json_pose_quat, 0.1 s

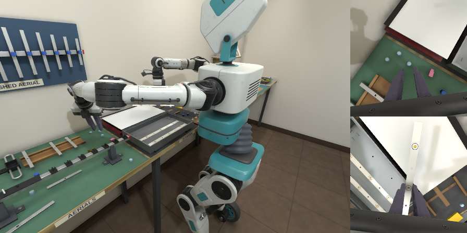R 472 43 928, 0 0 -100, 68 -73 0, 19. L 558 416 871, 24 -29 -93, -77 -64 -1, 26. Base. Camera -232 754 1306, 56 -71 -42, -78 -63 3
{"right": {"position": [0.472, 0.043, 0.928], "rotation": [0.002, 0.931, 0.364, -0.002], "gripper": 0.019}, "left": {"position": [0.558, 0.416, 0.871], "rotation": [0.079, 0.888, -0.419, 0.174], "gripper": 0.026}, "base": [0.000, 0.000, 0.000]}

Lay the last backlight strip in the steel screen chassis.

{"right": {"position": [0.454, 0.077, 0.944], "rotation": [-0.003, 0.901, 0.434, -0.001], "gripper": 0.000}, "left": {"position": [0.558, 0.416, 0.872]}}
